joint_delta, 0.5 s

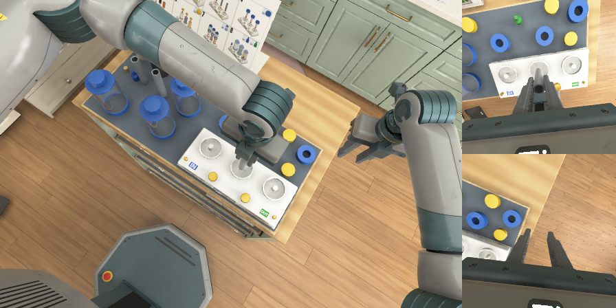R joints 82 39 -80 75 83 -94 20, 720 -319 131, 0 0 -100, 26 -97 0, 39. L joints 99 4 -102 93 99 -79 87, 549 -92 155, 0 1 -100, 0 -100 -1, 22. Torso joints 801. Base. Camera 350 -139 785, 28 13 -95, 55 -83 5

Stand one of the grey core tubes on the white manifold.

L493499496500493504501478 B500500500
